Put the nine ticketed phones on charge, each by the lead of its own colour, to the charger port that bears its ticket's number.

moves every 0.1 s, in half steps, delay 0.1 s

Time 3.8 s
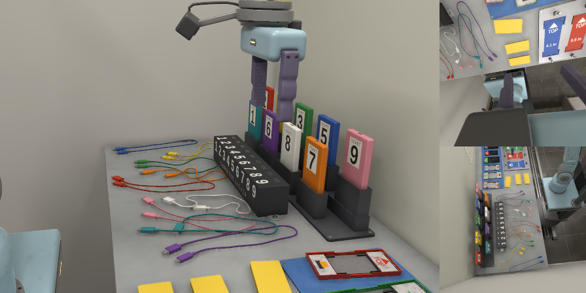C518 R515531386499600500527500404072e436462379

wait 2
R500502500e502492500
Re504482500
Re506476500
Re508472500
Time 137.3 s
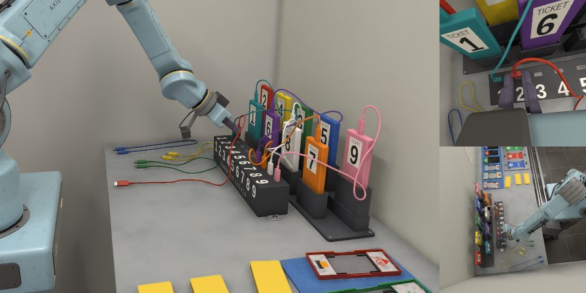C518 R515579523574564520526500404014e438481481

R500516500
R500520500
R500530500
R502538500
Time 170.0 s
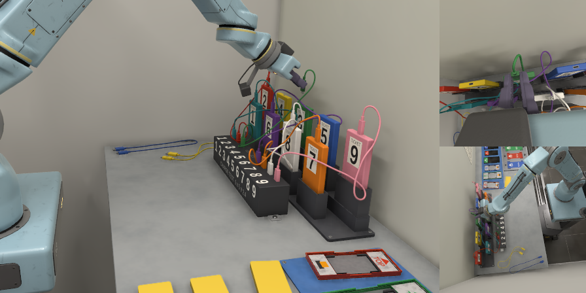C518 R550545503577560521527500404011e463468445

R502510502
hold
hold
hold
hold
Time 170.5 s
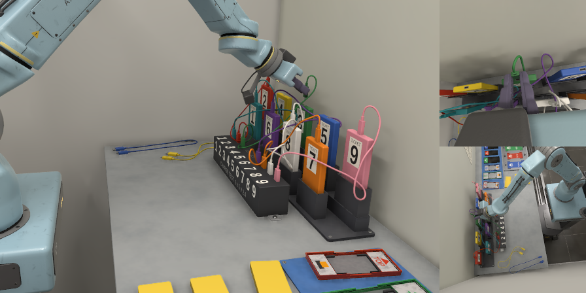C518 R552548504578559521527499404011e465470446

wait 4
R500510498
R500520498
R500524498
R500522500
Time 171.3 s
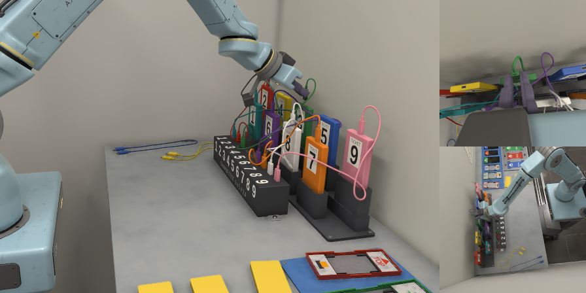C518 R552550503578559521527499404011e466471446

R500526500
R502536500500500502500
R502536500
R500528498
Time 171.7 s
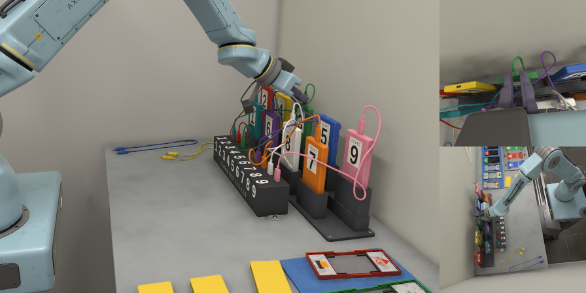C518 R552553503579557522527499404011e467473446

R502516500
R502506500
R502504500
hold
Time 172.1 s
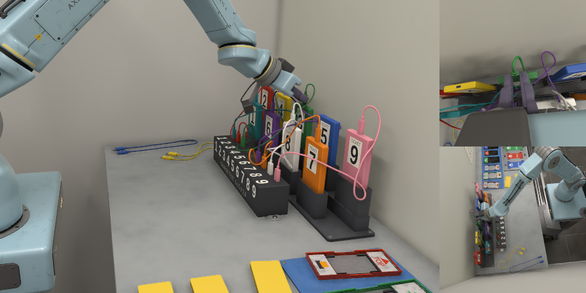C518 R552553503579558521527500404011e467472446

hold
R500502498
R500502500500500502510
R500500502
R500498504
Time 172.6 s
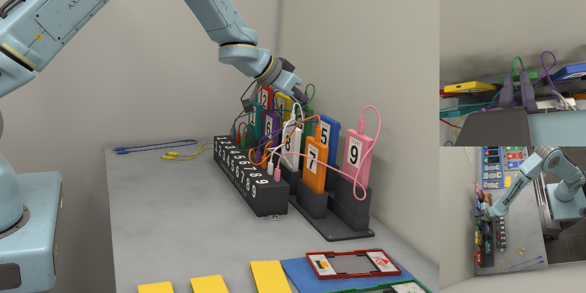C518 R552553503578559521527500404012e467472446

hold
hold
hold
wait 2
R482488496500500504500
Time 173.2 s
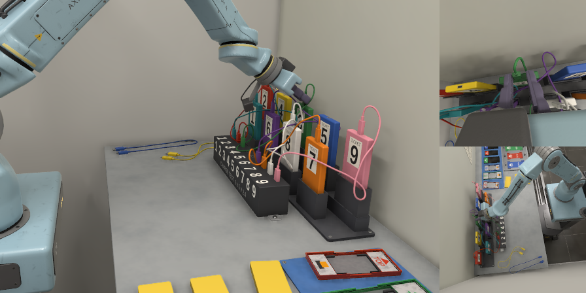C518 R552553504578559521527500404021e467472446

R462474490498500510500
R440462484494500516500e464456470
R426458478492502522500e460452460
R412470474492508528500
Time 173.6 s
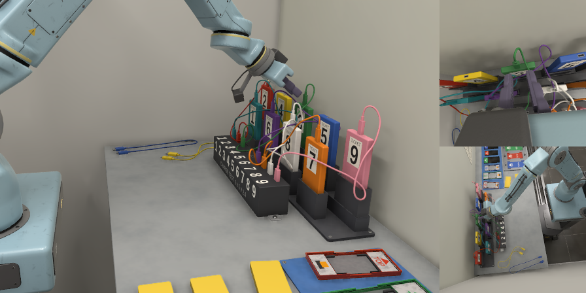C518 R544548502574565520527500404021e462466443

R402488476492512532500
R408516494492516534500
R418538514494518534500
R426556538494518536500
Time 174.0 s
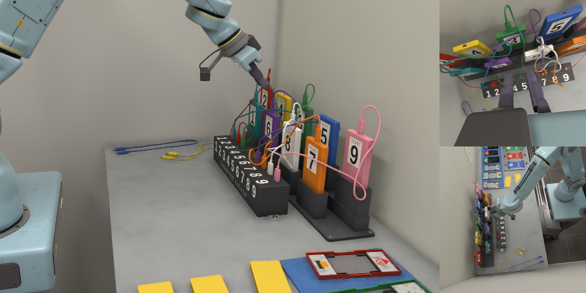C518 R524545498559580511518500402021e454459437

R430562550496518536500
R434564556498518534500
R434564556498518534500
R434564556500518534500e538552544
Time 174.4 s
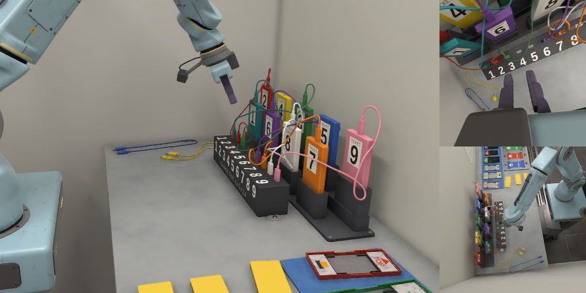C518 R509557508537593502504500400021e459466445

R436564556500518534500e538556542
R436562556502518534500e534558542
R434562558504518534500e530558542
R434560558506518532500e528560540
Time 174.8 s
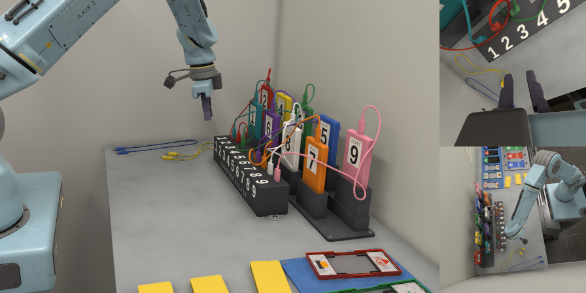C518 R494571521512599499490500400021e467477455

R434560558506518532500e528564538
R434556558506518532500
R440550554508516530500
R454538542508512522500
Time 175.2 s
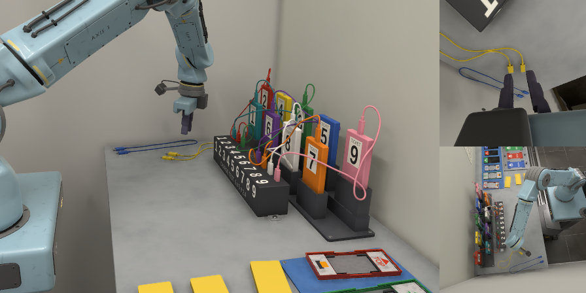C518 R480584534488599503476500403021e472491464

R470524528504508514500
R484512514502504508500
R494506506
hold
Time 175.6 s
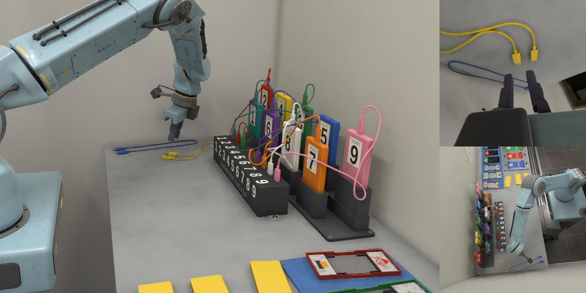C518 R472590540476597507469499405021e474498468

hold
hold
hold
hold
R500504500502502506500
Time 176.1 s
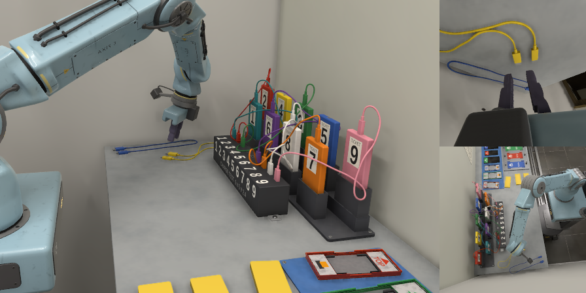C518 R472590541476597507469500405021e475499468

R500508500504504512500
R502514500506508518500
R498518502508510522500
R500522502510510524500
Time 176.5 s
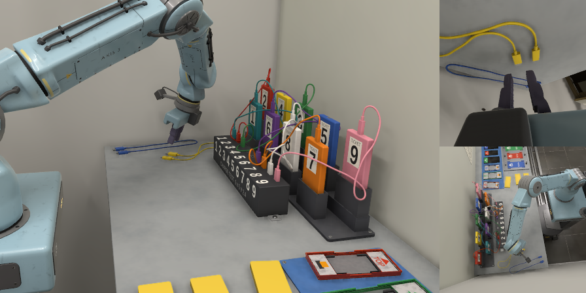C518 R472593541467594512465500406021e478502466

R500522500510510524500
R500524500508508520500
R500526500506506514500
R500524502
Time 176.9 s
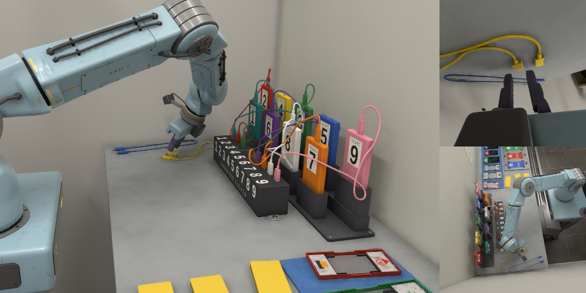C518 R472598541453586521459500409021e486511461

R500520500
R498514500
hold
R500502500500500500479
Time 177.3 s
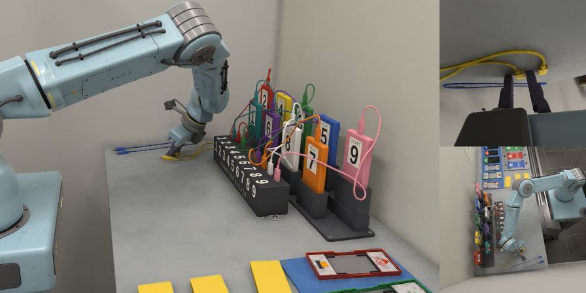C518 R472601541452585522458500409021e487515461

hold
hold
hold
hold
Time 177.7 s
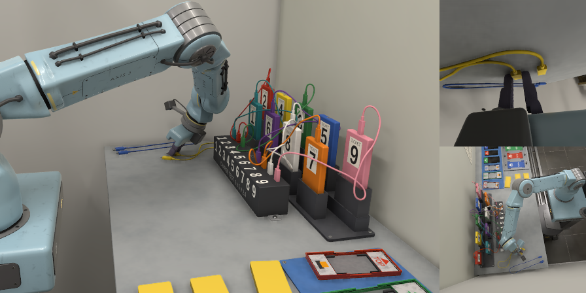C518 R472601541452585522458499409014e487515461

hold
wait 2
R502492500498498494500
R502480500496494488500e486474506
R504468496492490480500e476458510
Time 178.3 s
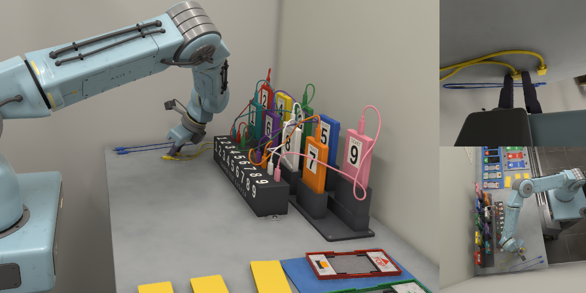C518 R472601541453586521459500409014e487514461

R510462490490488474500
R514460482490486470500
R520464476488486468500
R528468468490486468500
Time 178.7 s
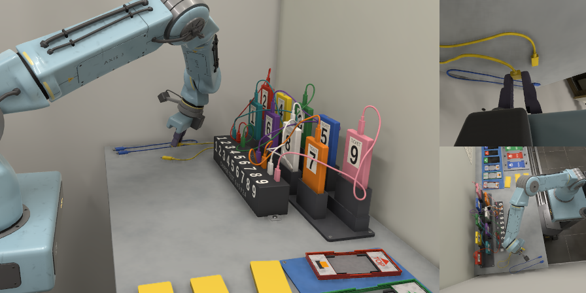C518 R474593539468594512467501406014e480503463

R532472464490486468500
R534476460492486468500
R536478458492486468500
R538478456494486466500
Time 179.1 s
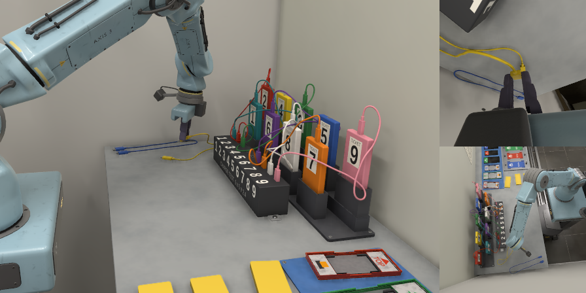C518 R481587531491600502478500403014e472490463

R536478458494486466500
R536478460494488468500
R538478460496488466500e466460488
R536476460498486466500
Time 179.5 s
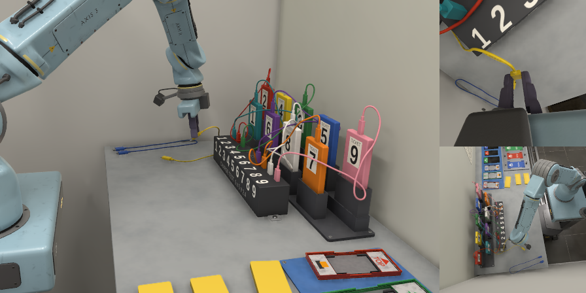C518 R489582521516599498488500401014e464480461

R536476458498486466500
R536474460498486466500
R536474460498486466500
R536476462500486468500
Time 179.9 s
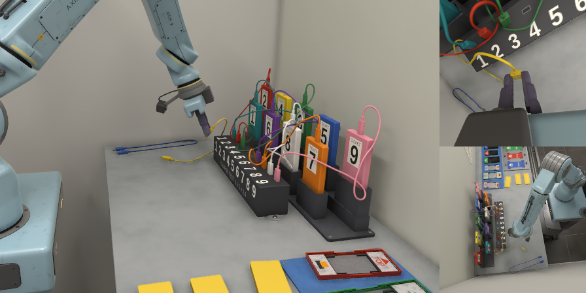C518 R497577512541591500499500400014e456471459

R538480466502486468500
R540484472504486466500
R540488480504488466500
R542494488504488468500e492508518
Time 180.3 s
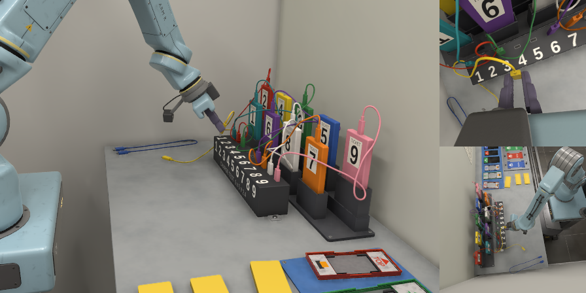C518 R506572505562578506510500401014e448467460

R544500496504488470500e506516518
R546508506506488470500e522526518
R546516512506488470500e532536522
R534522510506490478500e530536520
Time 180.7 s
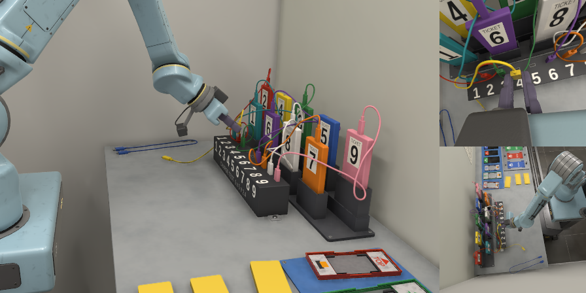C518 R515572503577562515519500402014e449470463

R518528506504494488500
R506522502
hold
hold
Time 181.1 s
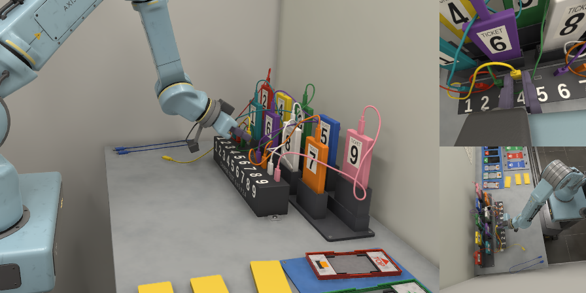C518 R520577505582553521524500403014e454477467

hold
hold
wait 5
R500510500
R500520500
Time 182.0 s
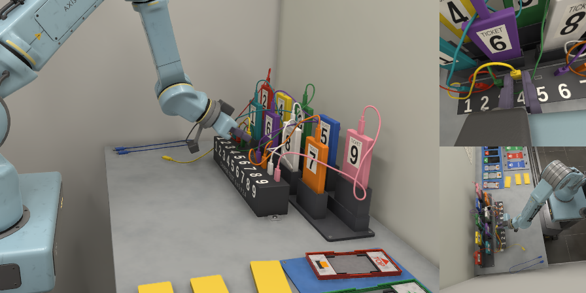C518 R520577505582553520524500403014e454477467

R500522502
R500518502
R500514500
R500512500
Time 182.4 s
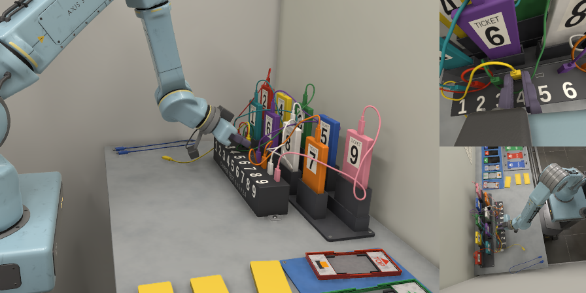C518 R520581505582553520524500403014e456480469

R502512500
R502512500
hold
hold
hold
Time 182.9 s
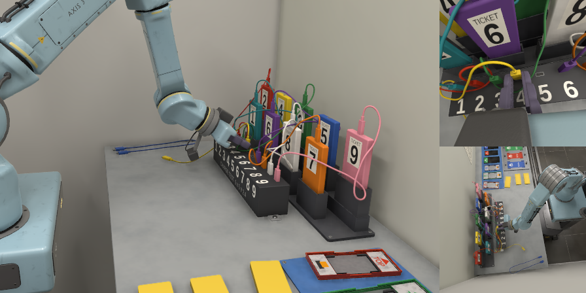C518 R520582505583552521524500403014e456480469

R502526500
R502538500
R502538500
R500528502
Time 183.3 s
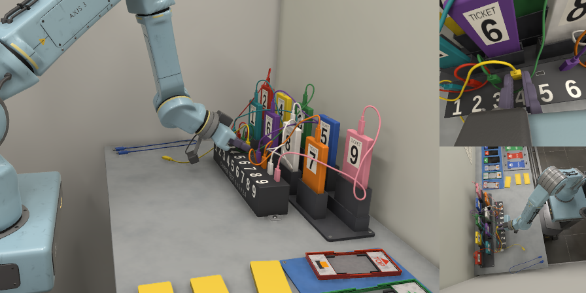C518 R520583505584550521524500403014e457482470

R500516502
R500506502e498494496
R500502502e498494498
Re500498500
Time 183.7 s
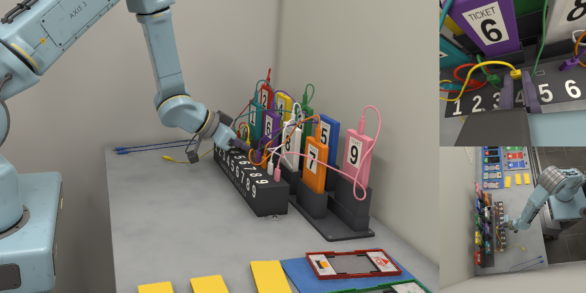C518 R520583505583552520524500403014e457482470

hold
hold
R500500502500498502510
R500498504500498502507
hold
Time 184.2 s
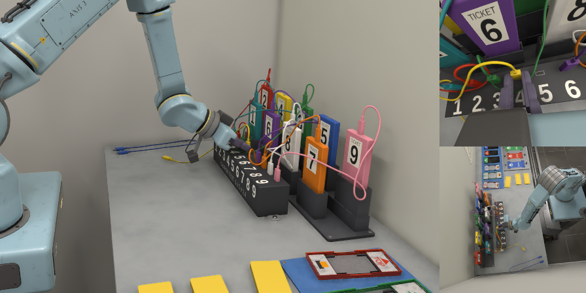C518 R520583505582553521524500403016e457481470

hold
hold
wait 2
R484492496498500502500
R466480492498500506500
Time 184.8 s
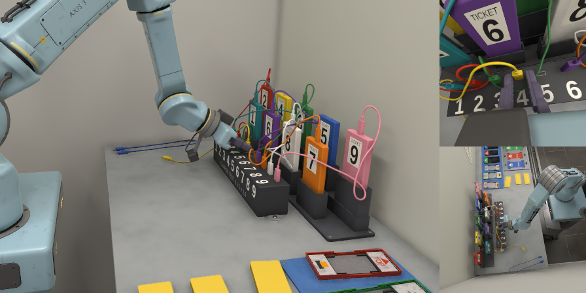C518 R520583505582553521525500403021e457481470

R444466486496500512500
R430460482496502516500
R420460486496506520500e440442472
R422468494494510522500
